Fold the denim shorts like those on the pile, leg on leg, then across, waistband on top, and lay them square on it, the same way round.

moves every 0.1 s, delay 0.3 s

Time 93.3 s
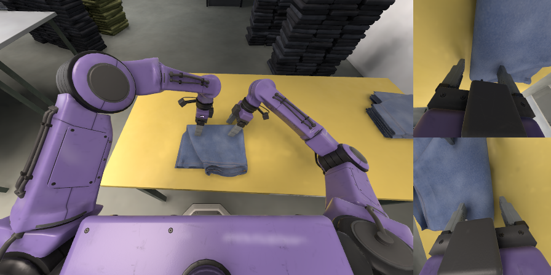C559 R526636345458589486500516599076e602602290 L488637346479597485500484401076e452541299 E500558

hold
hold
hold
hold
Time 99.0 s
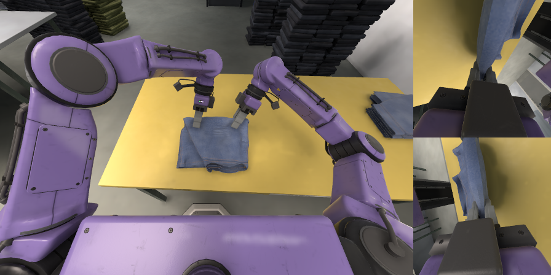C559 R525613333457582463501541591016e603590294 L488613333480589460500459409015e449534296 E500558

R500462480 L500463480
R501463480 L500463481
R500464481e503481499 L500464481
R500465482e503482499 L499465482
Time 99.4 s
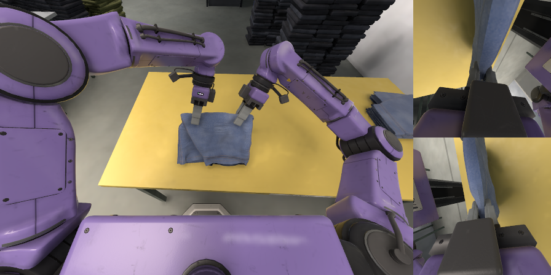C559 R525601327457582462501542591016e606583293 L488601327480589459500458409015e446526290 E500558

R500466483e502483500 L499466483
R500467485e501483499 L499468485e498491489
R500468488 L499468488e497489486
R500470492 L499470492
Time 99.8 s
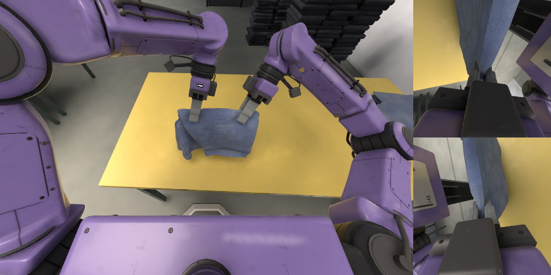C559 R525588320457582462501542591016e608577292 L488588320479589459500458409015e444519284 E500558

R500471496 L499472496
R500474499 L500475499
R500478500 L500478500
R500486500 L500486500
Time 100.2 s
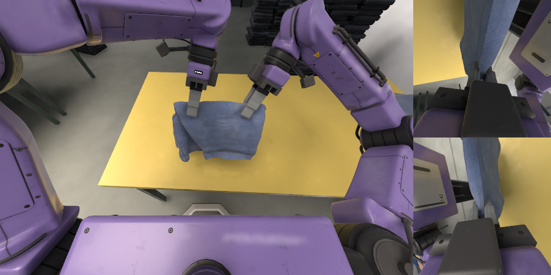C559 R525577316457582462500542591016e608571292 L488576316479589459500458409015e443515279 E500558

R501493500 L499493500
hold
hold
hold
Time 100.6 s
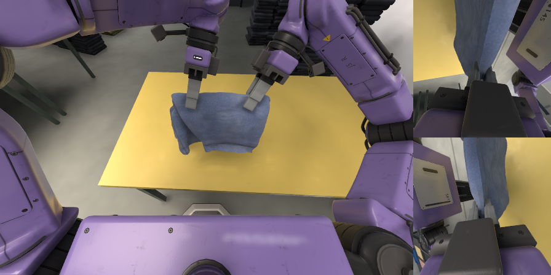C559 R525570316457582462500542591016e607565292 L488570316479589459500458409015e444514277 E500558

hold
hold
hold
hold
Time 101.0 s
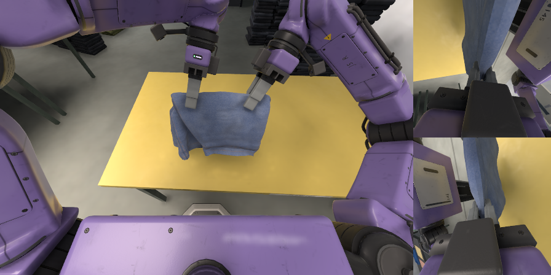C559 R525570316457582462500542591016e607565292 L488570316479589459500458409015e444514277 E500558

B500500498
B500500494
B500500487
B500500479
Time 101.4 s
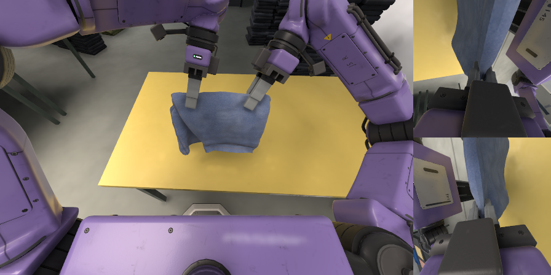C559 R525570316457582462500542591016e607565292 L488570316479589459500458409015e444514277 E500558

L501499499 B500500471
B500500464
L501499500500501500500 B500500458
R501499499 B500500452
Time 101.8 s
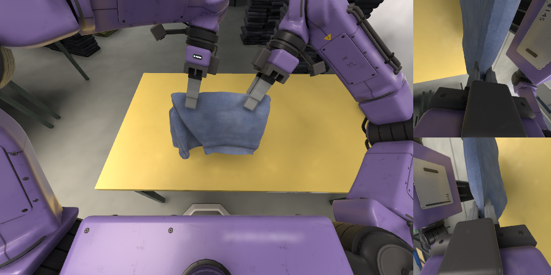C559 R525570316457582462500543591016e607565293 L488570316479589459500458409015e443514276 E500558

R501499499 B500500446
L500500499 B500500440
B500500435
B500500430
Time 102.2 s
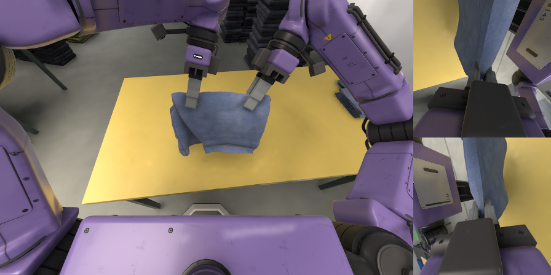C559 R526570316457582462500542591015e606565294 L488570316479589459499458409015e443514275 E500558

B500500426
B500500422
B500500419
R501499499 B500500416
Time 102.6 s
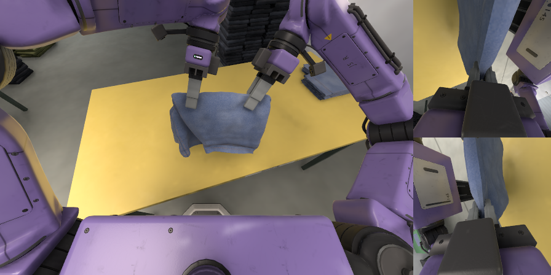C559 R526570316457582462500542591015e607565292 L488570316479589459499458409015e444514277 E500558

R501499499500500500493 L501499499 B500500414
R501499499500500499493 B500500413
R501499500500500499493 B500500412
B500500411
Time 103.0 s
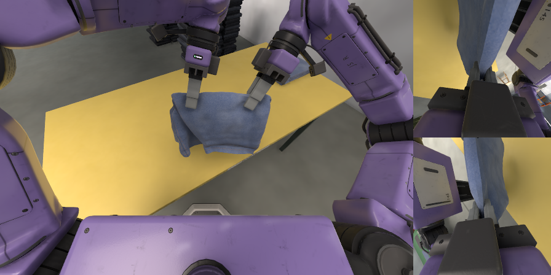C559 R526570316457582462500543590014e605565295 L488570316479589459499458409015e442514275 E500558

B500500411
R500500499 B500500412
B500500414
B500500417
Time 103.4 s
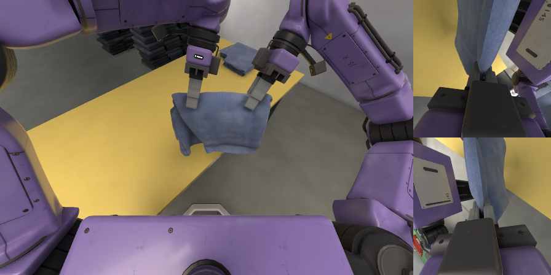C559 R526570316458582462500542591013e605565296 L489570316479589459499458409015e442514275 E500558

B500500420
B500500423
B500500426
B500500431
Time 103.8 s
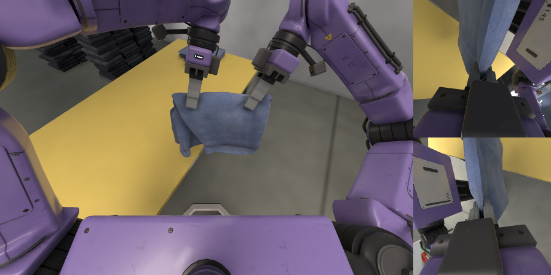C559 R526570316458582462500542591013e605565295 L489570316479589459499458409015e442514275 E500558

B500500436
L498500500 B500500441
B500500447
R499499500 B500500453
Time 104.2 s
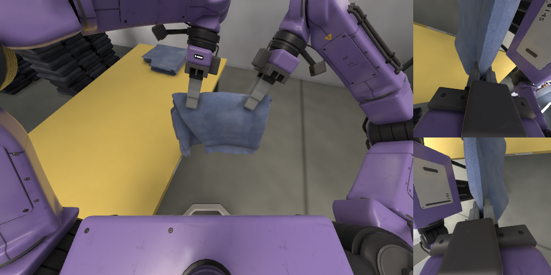C559 R526570316458582462500542591012e607565292 L489570316479589459499458409015e444514277 E500558

B500500460
B500500467
B500500474
L498499499 B500500480
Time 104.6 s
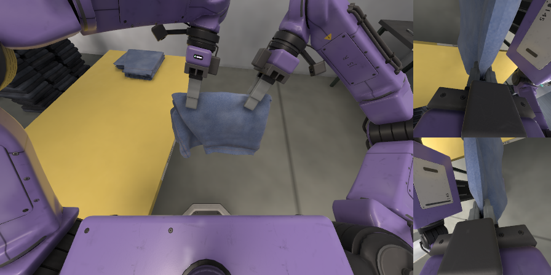C559 R526570316458582462500542591012e606565294 L488570316479589459499458409015e443514276 E500558

R499499500500500500500 B500500487
hold
hold
hold
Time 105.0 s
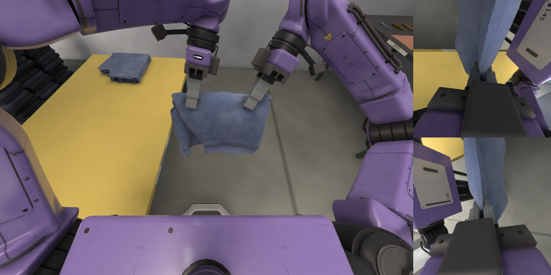C559 R526570316458582462500542591012e607565293 L488570316479589459499458409015e444514276 E500558

L500500500 B500500500
hold
hold
hold
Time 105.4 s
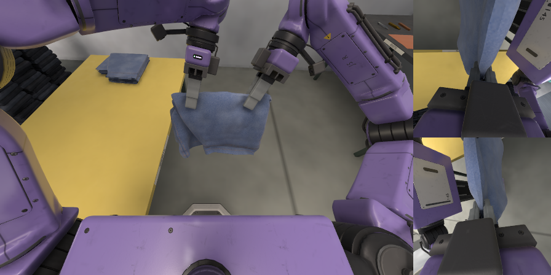C559 R525570316458582462500542591012e607565292 L488570316479589459499458409015e444514277 E500558

hold
hold
hold
hold
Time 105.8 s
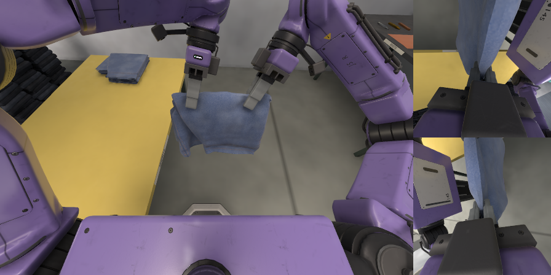C559 R525570316458582462500542591012e607565292 L488570316479589459499458409015e444514277 E500558

hold
hold
hold
hold
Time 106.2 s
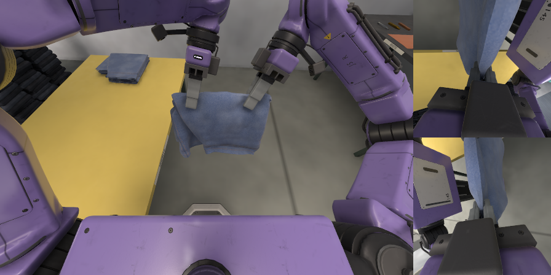C559 R525570316458582462500542591012e607565292 L488570316479589459499458409015e444514277 E500558

hold
hold
hold
hold
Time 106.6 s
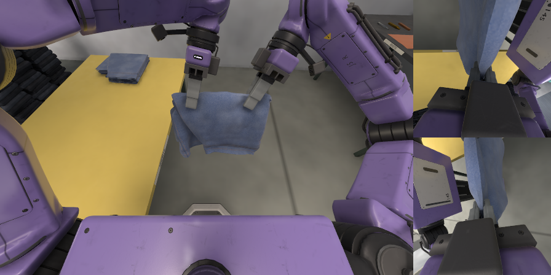C559 R525570316458582462500542591012e607565292 L488570316479589459499458409015e444514277 E500558

hold
hold
hold
hold
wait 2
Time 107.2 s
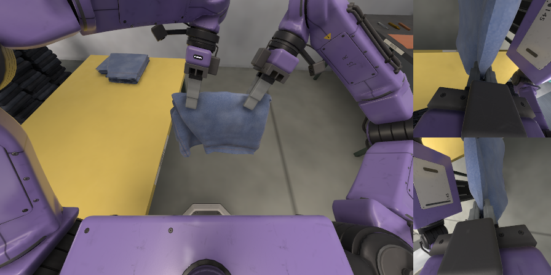C559 R525570316458582462500542591012e607565292 L488570316479589459499458409015e444514277 E500558

R495500500500501500500 L494499501500501500500
R489500500500502500500 L488499503
R482500501500503500500 L481499506500503500500
R478499502500505500500 L477499507500504500500
R474499502500506499500 L473499508500505500500
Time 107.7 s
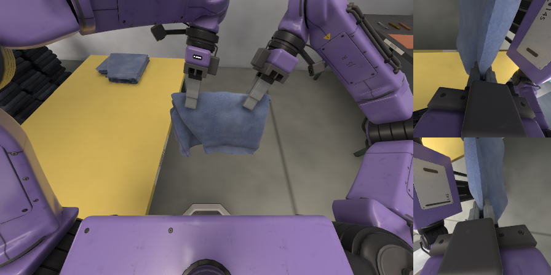C559 R525570316457582462500542591012e607565293 L487570317479589459499458409015e443514277 E500558

R471499502500506500500e485500511 L471499509500506500500
R468499502500507500500e481500513 L468499511499507500500
R464499502500508500500e480500513 L464499512499507500500
R461499502500508500500e478498513 L461499512500508501500
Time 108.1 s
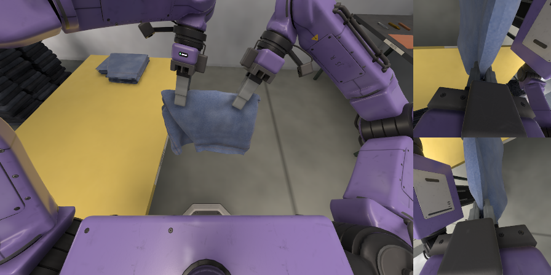C559 R517570317456582464505542590012e603564295 L480570319477589460494458409015e439513277 E500558

R458498502500509500500e476497513 L459499512500508501500
R456498500499509500500e474497513 L458499511500509501500
R454498499499510500500e471496513 L456499511500509500500
R453499499500510500500 L455499511500510500500
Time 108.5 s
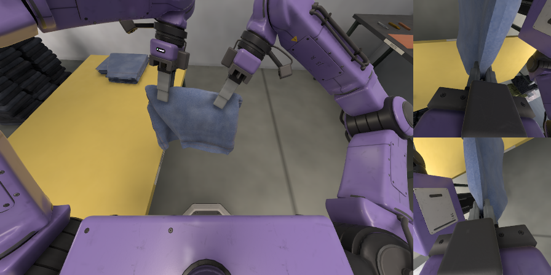C559 R505570317453582468512542590012e597564299 L468569323474589462487457411014e432514277 E500558

R451499498500510500500 L454499510500510500500
R450499496500510500500e468492509 L453499509500510501500
R449498495500511501500e467492508 L453498507500510501500
R449498494500511501500e465492507 L453498506500510501500
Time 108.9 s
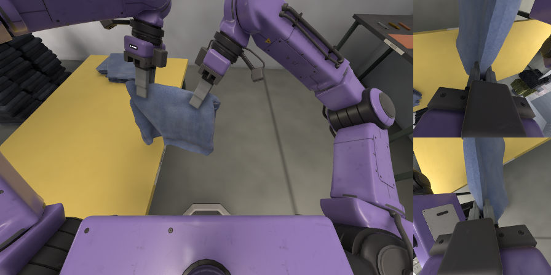C559 R491569317450582472521543588012e587563304 L454569326471589464478458412014e423516277 E500558

R449498492500511501500e465490505 L453499504500510501500
R449499490500510500500e464489503 L454499503500510501500
R449499489500510500500e463488501 L454499501500510501500
R450499488500510500500e463487499 L455498500499510501500e475507487
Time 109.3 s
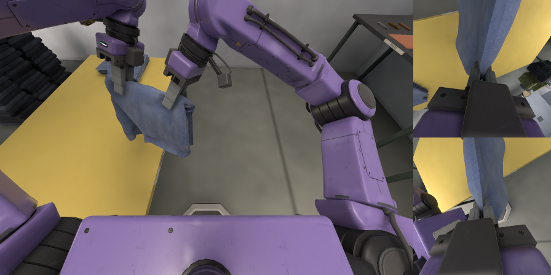C559 R471569316447582479532543584012e575560307 L436569329466589469467457416014e413518275 E500558

R451498488500511501500e463487497 L457499499499509501500
R453498487500510501500e464487495 L459499498500509501500
R455498487500510501500e464489494 L461498497500509500500
R457498486499509501500 L462498496500508500500e479507484
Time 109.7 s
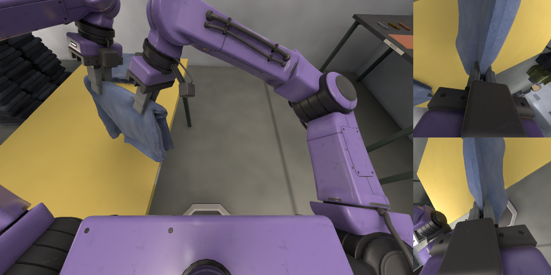C559 R454569312445582485542543580012e563556308 L421569330462588472457457421014e402522272 E500558

R459499487499508500500 L464499496500508500500
R462499487500508500500 L467499496500507501500
R465499488500507500500 L471499496500507501500
R469498489500507501500 L474498496500506501500
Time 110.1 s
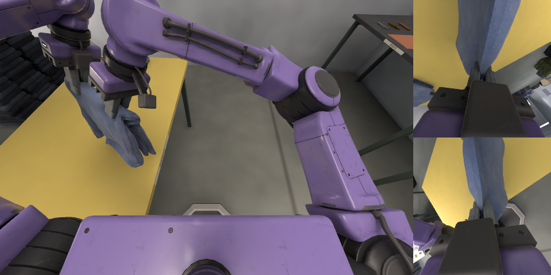C559 R438569308443582491550544575012e550552306 L407569329460588476449457425014e394525267 E500558

R472499490500506501500 L477499496500505501500e489505489
R477498492500505501500 L480499497500504501500
R482498493500504500500e482497491 L484499498500504500500
R489499495
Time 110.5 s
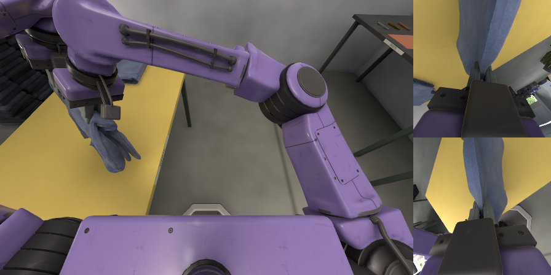C559 R426569304443582495556543571012e539548302 L397569327457588480444457430014e388528262 E500558

L496499499
L499499500
hold
hold
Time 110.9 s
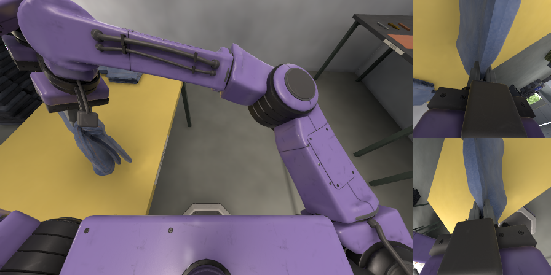C559 R420569302442582498559543569012e533547298 L392569327457588481441457432014e385530260 E500558

hold
hold
B503500500
B508500500
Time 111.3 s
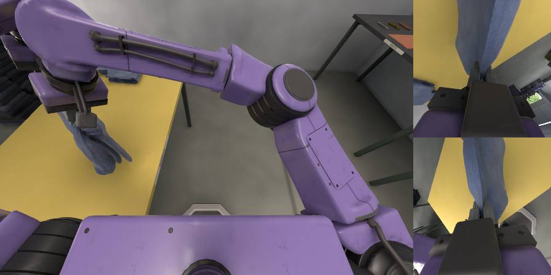C559 R420569302442582498559543568012e532547298 L391569326457588482441457432014e384530259 E500558

B516500500
B523500501
B530500501
B537500501
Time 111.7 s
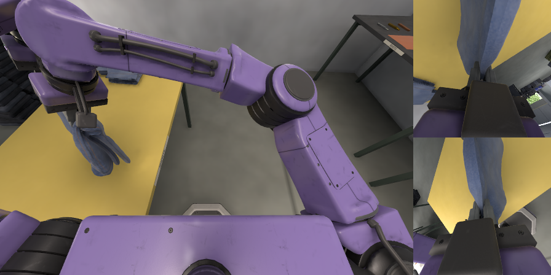C559 R420569302442582498559543569012e532547298 L391568327457588482441457432014e384530259 E500558

B543500501
B549500502
B554500502
B559500502
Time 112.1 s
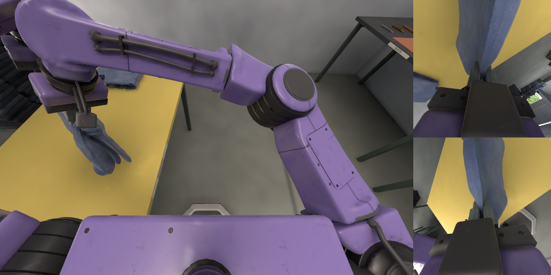C559 R420569302442582498559543569012e532547296 L391568327457588482441457432014e384530258 E500558

B564500503
B568500503
B571500503
B573500502
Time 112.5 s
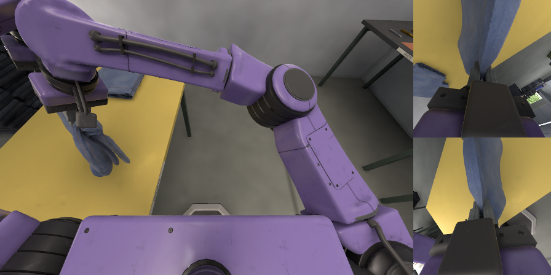C559 R420569302442582498559543568012e532547295 L391569327457588482441457432014e384530256 E500558

B574500503
B575500503
B576500503
B576500502
